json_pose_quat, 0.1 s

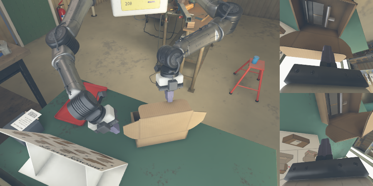R 672 -209 1033, -1 50 -86, -1 86 50, 0. L 595 20 1076, 26 1 -97, -2 100 0, 0. Base. Camera 1081 -188 1605, -71 13 -70, 18 98 -1
{"right": {"position": [0.672, -0.209, 1.033], "rotation": [0.001, 0.007, -0.965, -0.261], "gripper": 0.000}, "left": {"position": [0.595, 0.020, 1.076], "rotation": [0.132, -0.008, 0.991, 0.002], "gripper": 0.000}, "base": [0.000, 0.000, 0.000]}

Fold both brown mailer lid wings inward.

{"left": {"position": [0.602, 0.020, 1.049]}}
